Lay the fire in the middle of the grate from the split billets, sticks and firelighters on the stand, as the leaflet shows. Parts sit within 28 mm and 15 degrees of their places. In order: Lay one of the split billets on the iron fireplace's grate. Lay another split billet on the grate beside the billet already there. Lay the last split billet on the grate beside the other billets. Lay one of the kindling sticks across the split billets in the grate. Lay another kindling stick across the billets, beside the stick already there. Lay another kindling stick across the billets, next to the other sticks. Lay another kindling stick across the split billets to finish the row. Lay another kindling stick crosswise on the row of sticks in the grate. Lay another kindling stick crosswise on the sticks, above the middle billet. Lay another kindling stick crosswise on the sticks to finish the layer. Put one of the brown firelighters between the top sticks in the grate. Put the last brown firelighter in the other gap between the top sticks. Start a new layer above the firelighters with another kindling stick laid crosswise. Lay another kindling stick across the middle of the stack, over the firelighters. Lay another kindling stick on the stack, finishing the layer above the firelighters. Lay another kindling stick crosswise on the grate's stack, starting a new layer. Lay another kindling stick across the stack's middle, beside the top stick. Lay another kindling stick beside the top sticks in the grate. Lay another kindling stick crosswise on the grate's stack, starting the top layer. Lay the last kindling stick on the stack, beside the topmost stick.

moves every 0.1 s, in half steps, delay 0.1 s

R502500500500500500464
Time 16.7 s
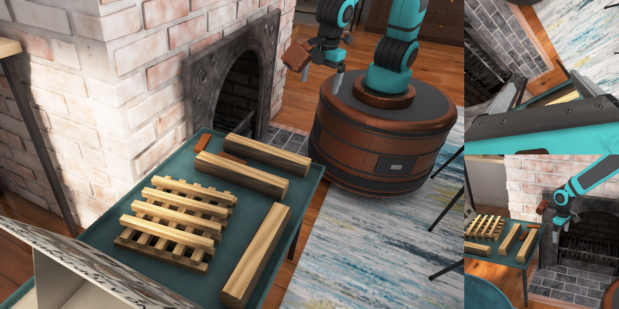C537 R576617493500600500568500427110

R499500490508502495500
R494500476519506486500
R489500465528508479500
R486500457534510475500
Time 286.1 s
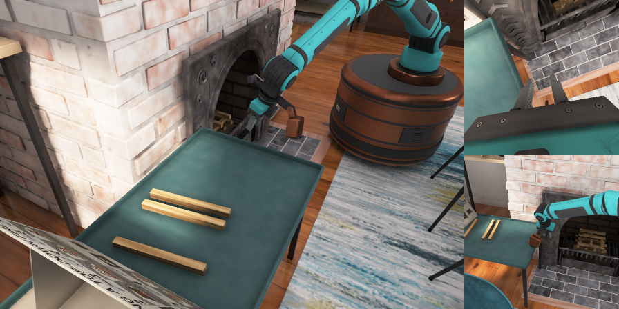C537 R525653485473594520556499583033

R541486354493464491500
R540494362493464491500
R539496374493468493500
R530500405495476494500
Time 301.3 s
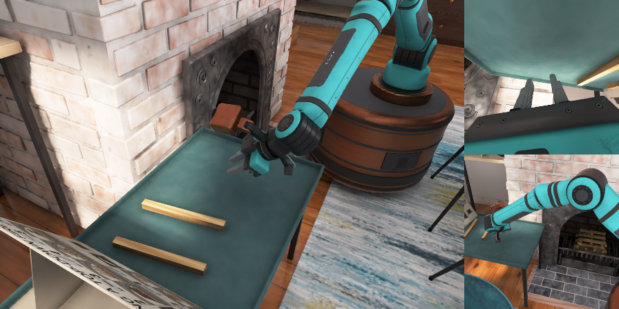C537 R504648420435570530482524405033

R469518356471516511500
R472524366471514511500
R478526382475512510500
R485522415481508508500
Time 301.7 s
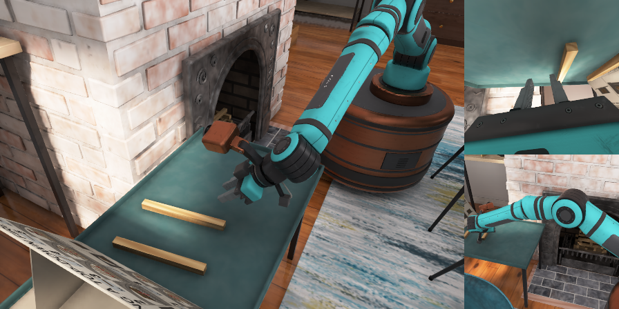C537 R499651396434571525472507404033

R491514449
R496506478
hold
R500502498
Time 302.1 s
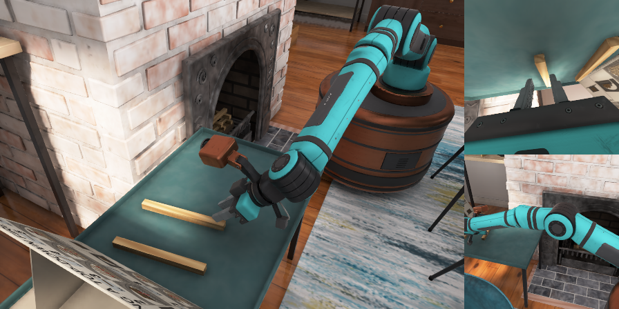C537 R498653387433571522469500405033

hold
hold
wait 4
R500522500500502502500
R500542500
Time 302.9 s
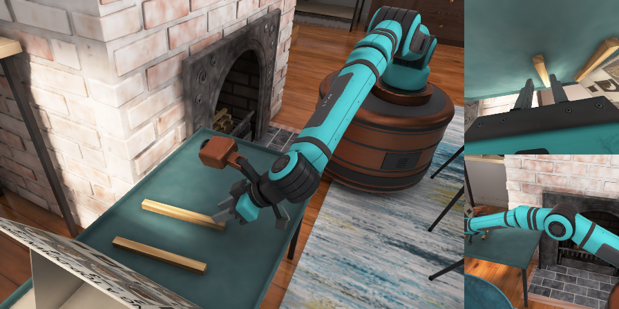C537 R497654387433571522469500405033

R500554500
R500544500
R500528500
hold
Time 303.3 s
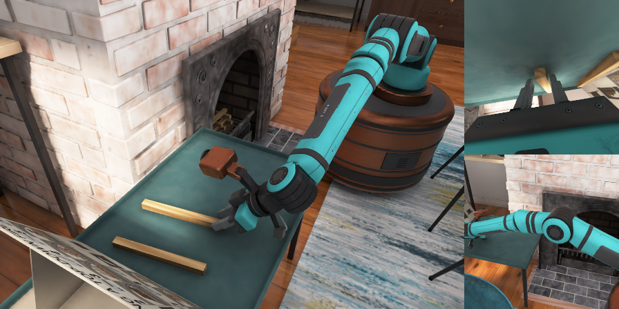C537 R497662387433571522469500405033

hold
R502500500498500500477
hold
hold
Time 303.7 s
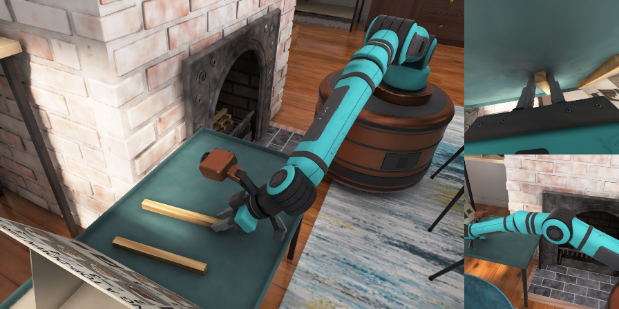C537 R497662387433571522469499405019

hold
R502498500
R502482502
R503466506
R506448520502502500500
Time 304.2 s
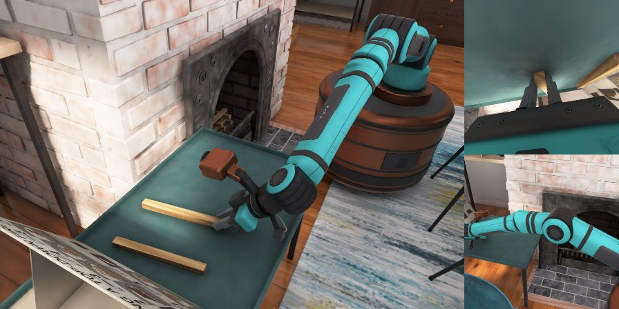C537 R497660387433571522469499405019

R511444539502504500500
R520446569504508500500
R526454594504512498500
R532468616504514498500
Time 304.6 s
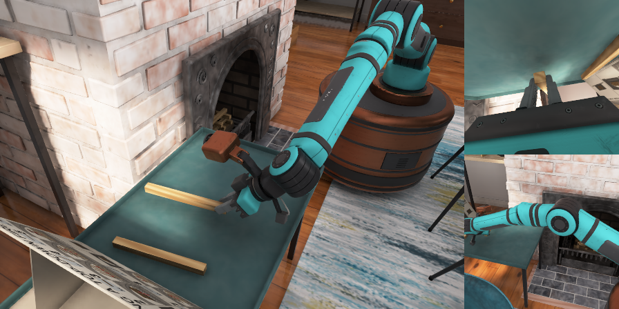C537 R499651397434571525465501406019

R535480627504514498500
R538490633504514498500
R540496635504514498500
R542500635504514498500
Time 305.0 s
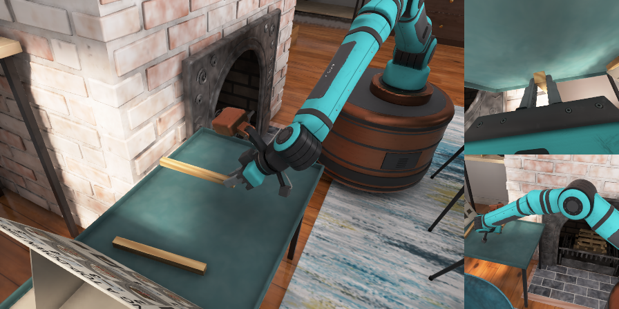C537 R505649418437571531458502409019

R542504635504514498500
R540506635502512498500
R540506631502512498500
R539506619502510500500
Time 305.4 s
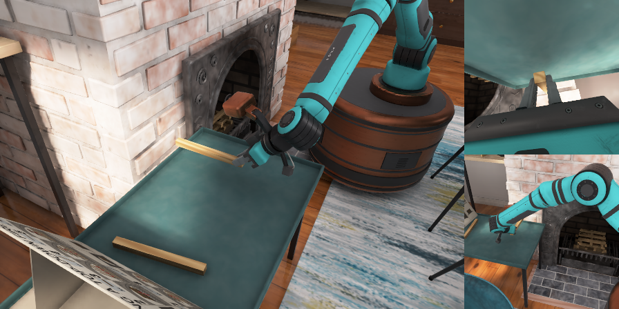C537 R511649440440571536452504412019

R533504602502510500500
R522504568
R511502535
hold
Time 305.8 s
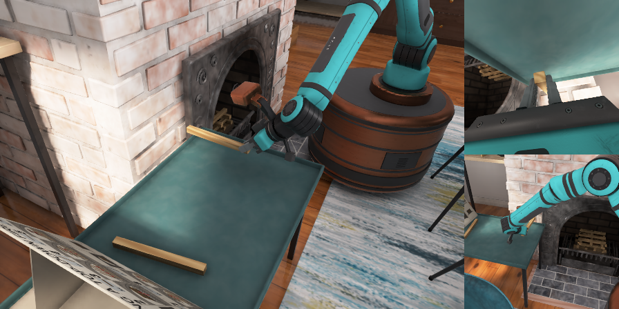C537 R515650453441571538449504414019

hold
hold
B500501500
B499508500
B498521500
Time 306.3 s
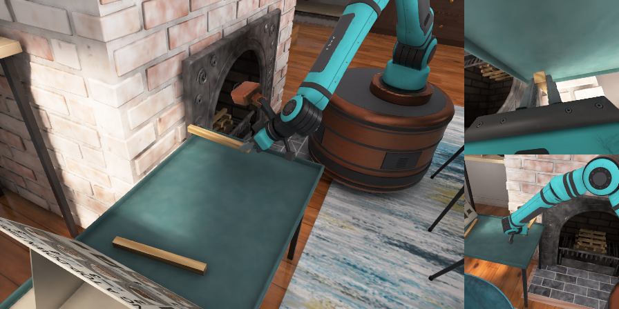C537 R515650454442571539449505414019

B497536500
B497549499
B496557499
B495559499
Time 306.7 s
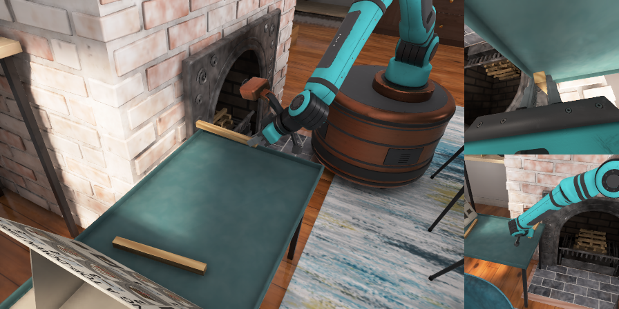C537 R525650467442571539449505414019

B494556500
R502500502 B495550500
B495540501
B496527501
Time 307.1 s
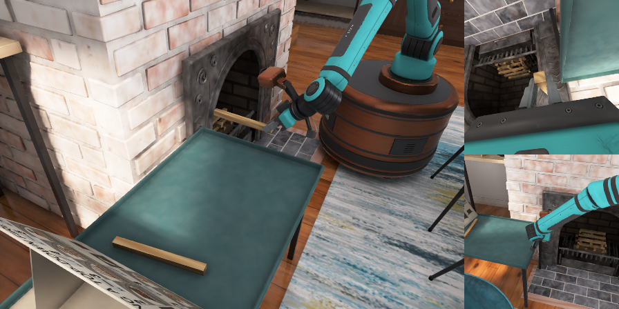C537 R539650487442571539449504414019

B497512501
hold
hold
hold
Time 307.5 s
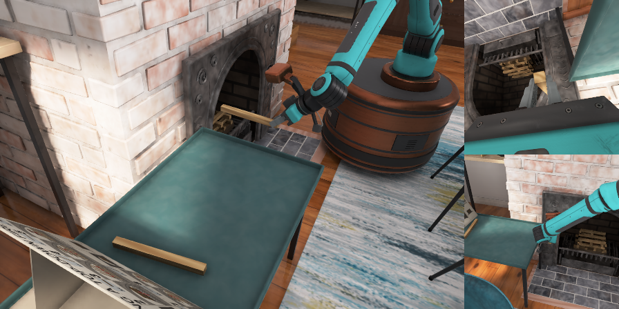C537 R542650490442571539449505414019

hold
hold
hold
R502516528500504500500
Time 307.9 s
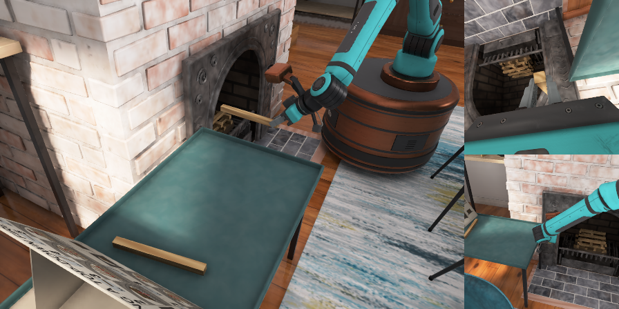C537 R542650491442571539449504414019

R501534560500506500500
R498550593498508498500
R494558611498510498500
R488562619498508500500
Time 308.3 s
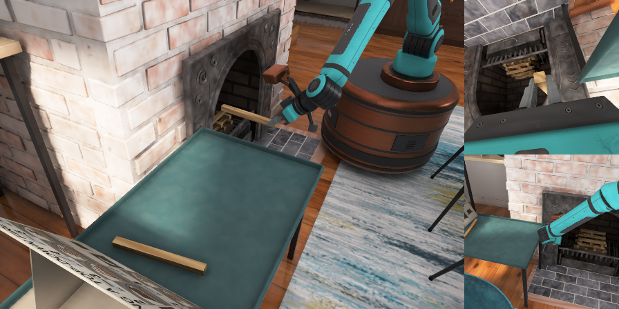C537 R541657503444572540445504416019

R481562624500506500500
R475560625500504502500
R469558623
R465556624
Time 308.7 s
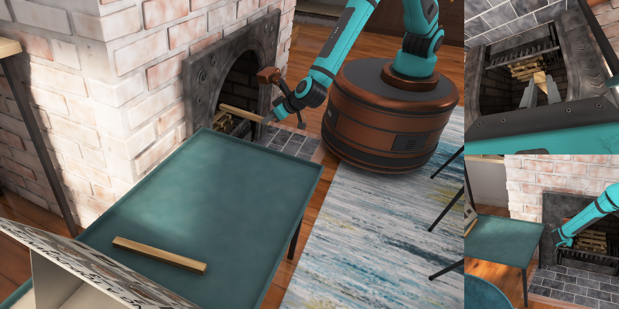C537 R537667524445572541443504418019

R463554624500500502500
R461552624500498504500
R459550624
R457550624500496504500
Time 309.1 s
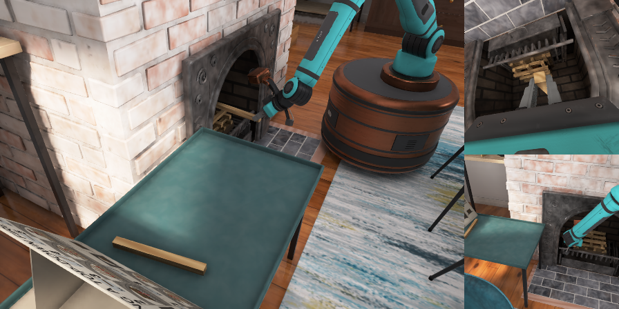C537 R530676544444572541443503418019

R453548625500496502500
R451544625500494502500
R449538623
R445532623500494502500
